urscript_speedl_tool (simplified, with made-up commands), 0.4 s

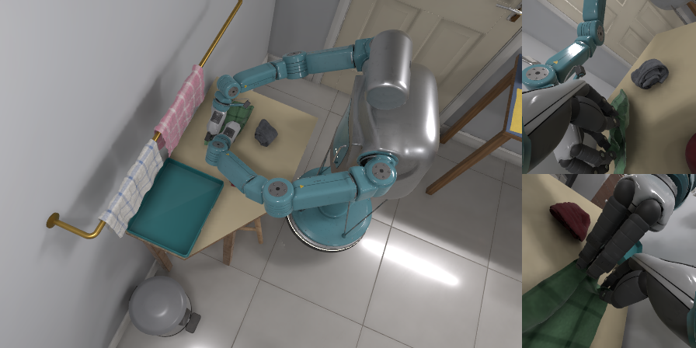R -56 1368 752, -13 99 4, -38 -1 -93, 0, tips 15 40 123, 21 54 125, 4 55 124. L 11 1332 741, -6 93 37, -42 32 -85, 0, tips 15 -37 125, 22 -50 126, 4 -48 126. Base. Camera 2213, 9 91 40, 100 -10 0

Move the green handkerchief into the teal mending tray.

right: speedl(in_tool([0.001, 0.001, 0.001, 0.03, 0.00, 0.00]), a=5)
right: rq_move(255)
right: set_thumb([0.000, 0.000, 0.000])
right: set_index([0.000, 0.000, 0.000])
right: set_middle([0.000, 0.000, 0.000])
left: speedl(in_tool([0.000, -0.002, -0.002, 0.03, 0.00, -0.01]), a=5)
left: rq_move(254)
left: set_thumb([0.000, 0.000, 0.000])
left: set_index([0.000, 0.000, 0.000])
left: set_middle([0.000, 0.000, 0.000])
set_base([0.000, 0.000, 0.000])
